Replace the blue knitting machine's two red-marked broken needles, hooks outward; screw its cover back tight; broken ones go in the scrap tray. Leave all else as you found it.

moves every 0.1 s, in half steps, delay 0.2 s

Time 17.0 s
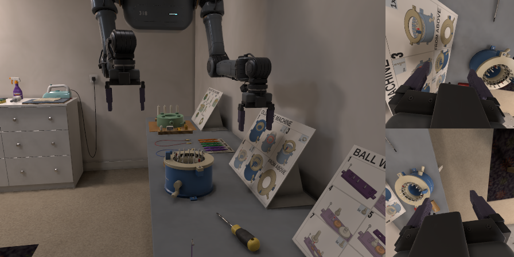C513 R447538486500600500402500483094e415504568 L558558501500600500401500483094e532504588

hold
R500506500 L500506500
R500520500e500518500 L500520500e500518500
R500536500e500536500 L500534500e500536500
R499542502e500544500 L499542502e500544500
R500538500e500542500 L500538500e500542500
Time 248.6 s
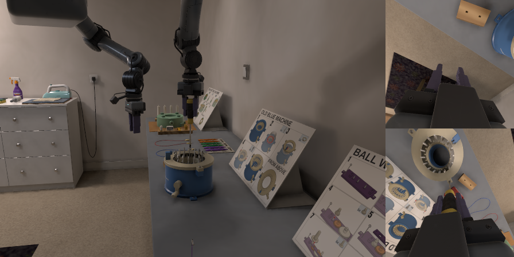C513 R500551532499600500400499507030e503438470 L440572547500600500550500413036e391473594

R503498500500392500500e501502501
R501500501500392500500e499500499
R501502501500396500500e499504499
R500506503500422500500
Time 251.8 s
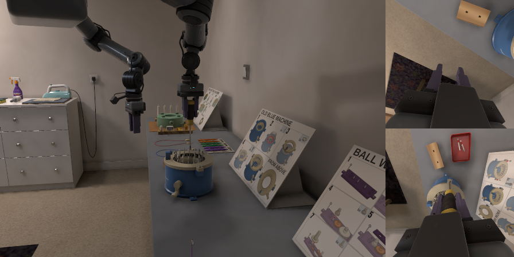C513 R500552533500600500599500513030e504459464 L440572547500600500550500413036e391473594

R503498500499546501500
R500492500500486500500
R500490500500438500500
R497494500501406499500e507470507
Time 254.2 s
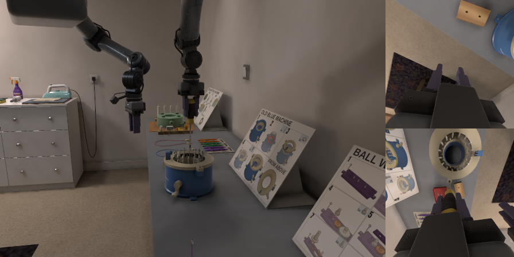C513 R500551532499600500415500447030e503439471 L440572547500600500550500413036e391473594

R501506501500422500500e499508499
R500512503500452500500
R500510500500476500500
hold
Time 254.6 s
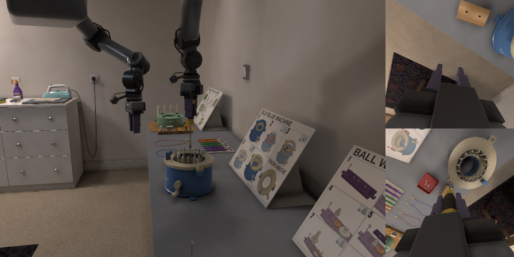C513 R500552532500600501467500406030e503440471 L440572547500600500550500413036e391473594

hold
R499506499500548500500
R497506497500594500500
R497506497500608500500
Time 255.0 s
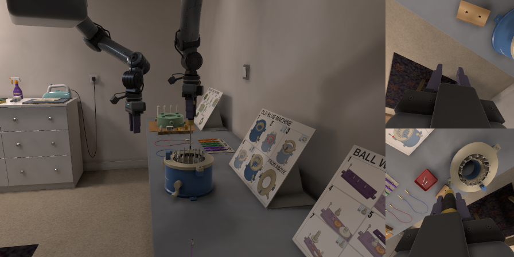C513 R500552532500600500469500405030e503441471 L440572547500600500550500413036e391473594

R500506497500610503500
R501506499500610503500
R498506496501610501500
R496506499500612500500
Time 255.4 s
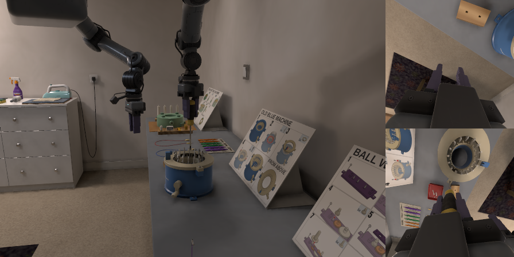C513 R500552532499600500410500457030e505448467 L440572547500600500550500413036e391473594

R499506501499612501500
R499506501499610501500
R497506500500610500500
R499506499501610501500
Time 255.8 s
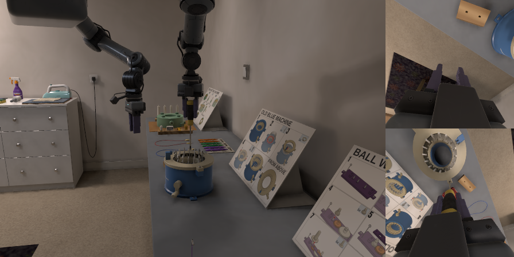C513 R500552532499600500408500539030e504455465 L440572547500600500550500413036e391473594

R499506499501612501500
R499506501500612500500e497512494
R499506501500610500500e499500501
R499506501500610500500e499504499
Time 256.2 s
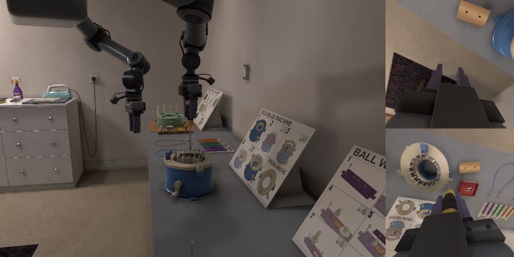C513 R500552532500600500467500594030e504459464 L440572547500600500550500413036e391473594

R499506501500612500500e499502499
R501506499501612501500e503498500
R501506499501612501500
R500506500500614500500e499506499
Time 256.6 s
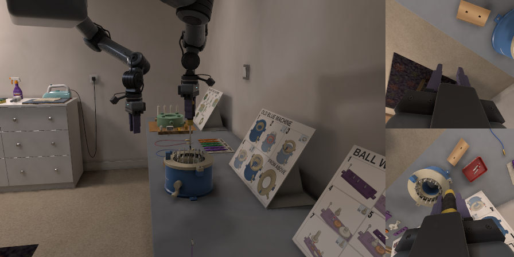C513 R500552533500600500547500588030e504459464 L441572547500600500550500413036e391473594

R500506500500614500500e499500501
R501506501499614501500e496504502
R503506497501610501500e501508499
R500506500500584500500e500502497
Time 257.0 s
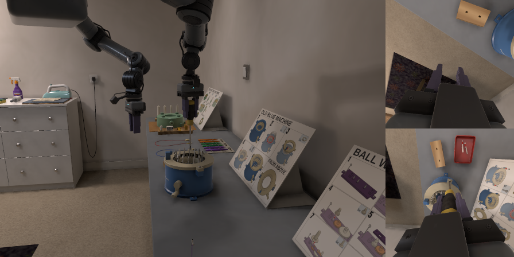C513 R500552533500600500597500525030e503459464 L441572547500600500550500414036e391473594

R500506500500558500500
R500506500500548500500
R499500501500488500500
hold
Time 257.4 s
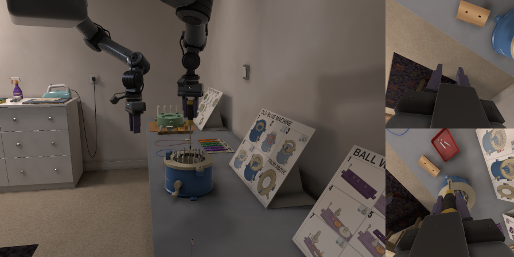C513 R500552533500600500597500474030e503460464 L440572547500600500550500413036e391473594

hold
hold
hold
R501478501501500501500e511480494 L518490493497514492520
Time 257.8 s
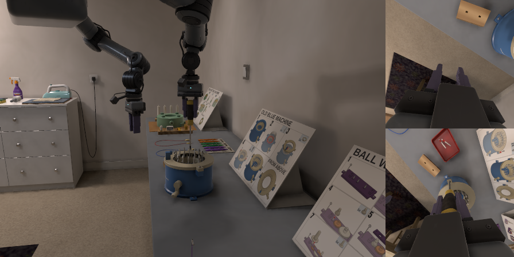C513 R500552533500600500598500483030e503459465 L440572547500600500550500413036e391473594

R500454503507500501500e527464484 L539478482495532482500
R503434514528502505500e554468441 L560466475494548472500
R503420525551504510500 L574454466494562463500
R506406528568510513500e569522344 L584438464496572455500
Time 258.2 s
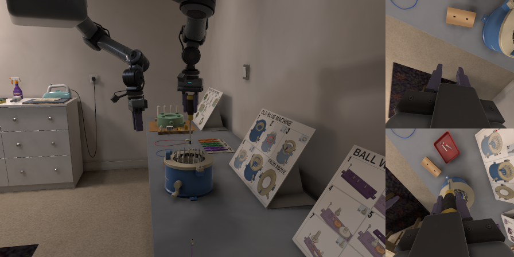C513 R500544535499599510598503482030e510454459 L448567544512599495529492405041e389471595

R508400521581518514500e550546321 L590424467503576448500
R514396497584526511500e527550304 L590412472513574443500
R521396473581532508500e500550309 L587402478521570440500
R524414457570534508500e479546328 L579392484528566439500
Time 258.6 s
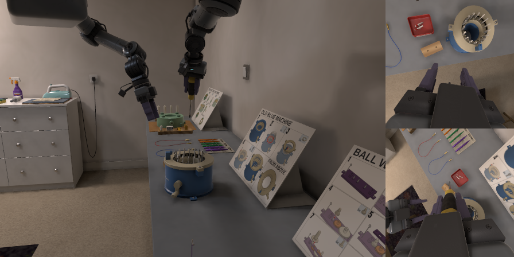C513 R502522538496578562595523477030e521461422 L468551536542589483470495405056e385466598

R526440447557532507500 L573384490535562437500
R522464451543526505500 L568378496542558435500
R518482461528518502500 L559378499547550437500
R511492480516510501500 L545386502544540442500e478478506
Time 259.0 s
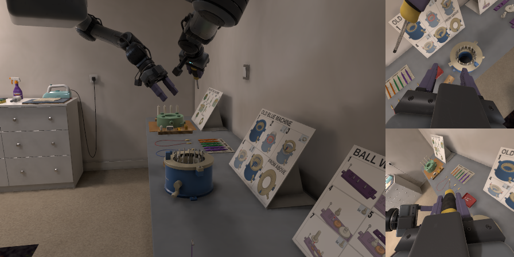C513 R506508528511545589587539469030e514469391 L484526533569568476437541434056e380460600

R506498494 L533402503540530452500e480480506
L523426505532520464500e486488503
L516450504522514474500
L508474500511508486500
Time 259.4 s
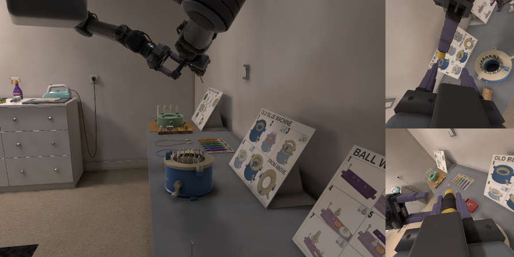C513 R508506525515539591586541468030e512470387 L492504534584547475447578467056e376456602

L503492500
hold
hold
B501499497
B504495488
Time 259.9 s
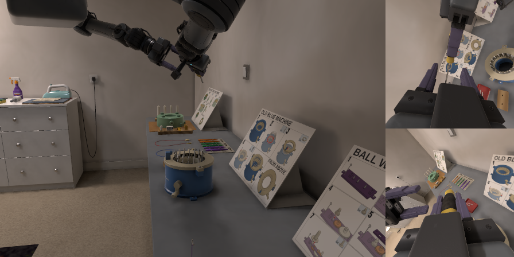C513 R508507525515539591586541468030e512471387 L493501534586543474451583473056e375456602

B508488475
B513482462
B516477451
B519473442
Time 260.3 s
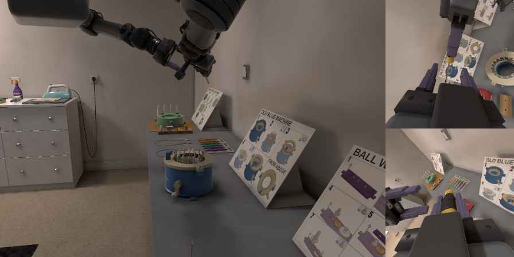C513 R517507515521539589583541462030e512471376 L503501525584543468449582476056e391456601

B521470434
B522468429
B523466427
B523466428
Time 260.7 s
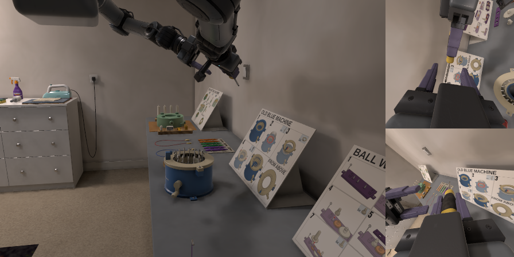C513 R540507483539539583574541447030e507470349 L528501496576543452445583487056e433456593

B522467430
B520470435
B518473442
B515478451
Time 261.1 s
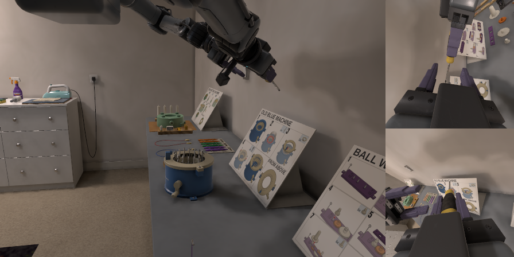C513 R557507444556539573561541432030e495470320 L548501459564543436444583499056e476456574

B512483461
B509489474
B505494487
hold
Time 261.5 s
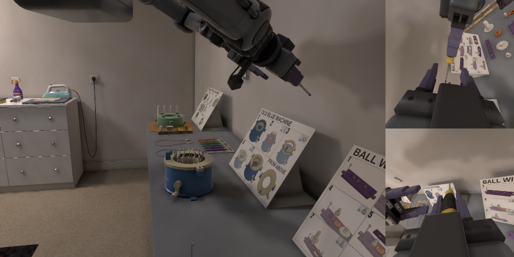C513 R562507421564539566552541425030e486470305 L556501437555543429444582506056e498456560

hold
hold
hold
L503502496
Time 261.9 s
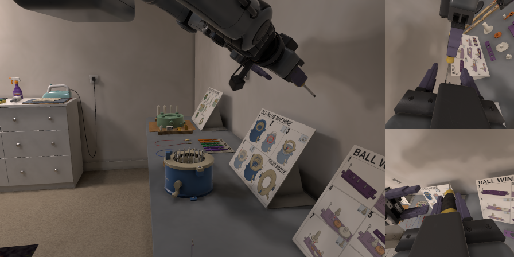C513 R562507420565539565551541425030e486471305 L556501436555543429444582506056e499456559

L510508485
L520516473
L525520465500498502500
L525520463
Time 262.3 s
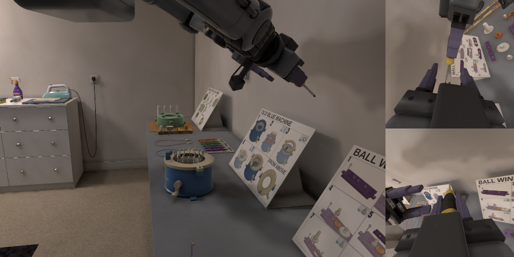C513 R562507420565539565551541425030e486471305 L558503433555543428444582506056e502458556

L527522464
L527522466
L522518471
L518512476
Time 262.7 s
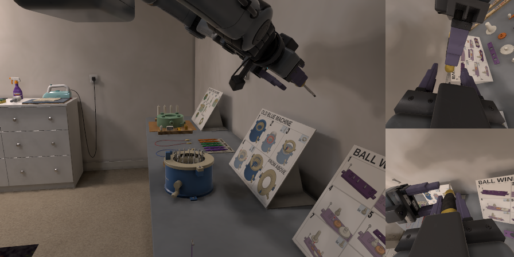C513 R563507420565539565551541425030e486471305 L564508424555543429443582506056e509463548

L512506488
L505502497
hold
L498500500500500500460
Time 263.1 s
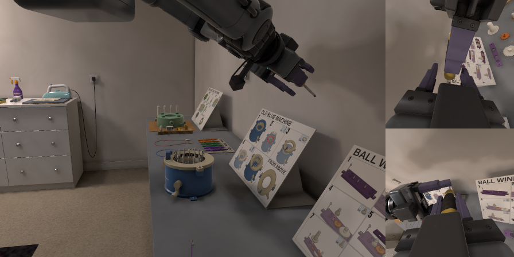C513 R563507420565539565551541425030e486471305 L567509421555543429443582506056e512465545

L500500500500500500460
L500500500500500500460
hold
L500500500500500500460
L500500500500500500469
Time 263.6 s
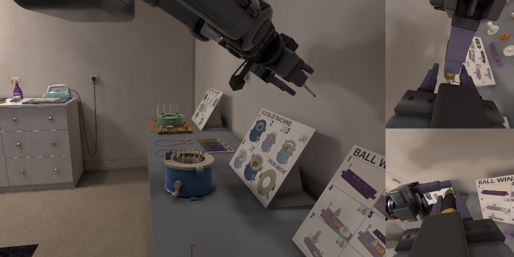C513 R563507420565539565551541425030e486471305 L567509421555543429443582506037e511465545

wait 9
L502498502
hold
hold
hold
R498502500500500500528
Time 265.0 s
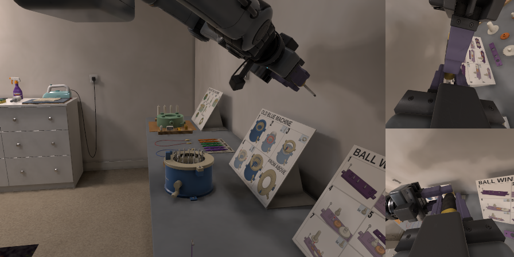C513 R563506420565539565551541425030e486471305 L567509421555544429443582506027e511465545

hold
hold
hold
hold
hold
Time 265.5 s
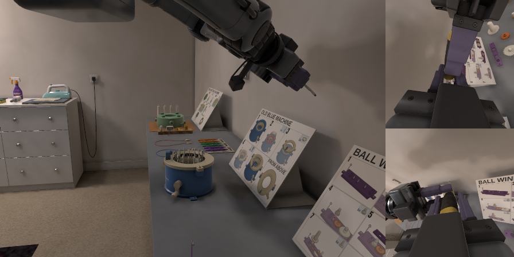C513 R562507420565539565551541425054e486471305 L567509421555543429443582506027e511465545

R495494493
R484488482
R470482467
R459476460
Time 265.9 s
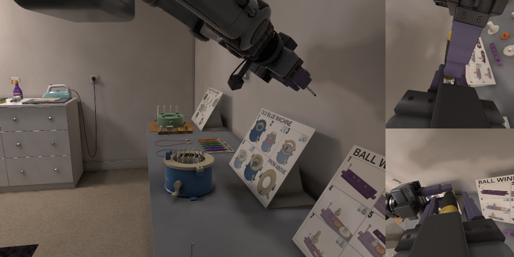C513 R561505418565539565551541424058e484470303 L567509421555543429443582506027e511465545

R456474455 L496512499501498504500
R456474455 L490534503505492511500
R463478462 L481560505509484520500e508512483
R473482474 L473584506514478528500e514518474
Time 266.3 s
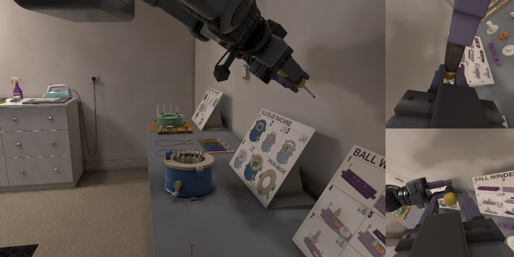C513 R551500408565539565551541424058e473463294 L566513422555547431440580506027e511466544

R484488484 L466602509517472535500e516530462
L460618510520470541500e515540452
L456624512520468543500e512546441
L456624514522466542500e509552435
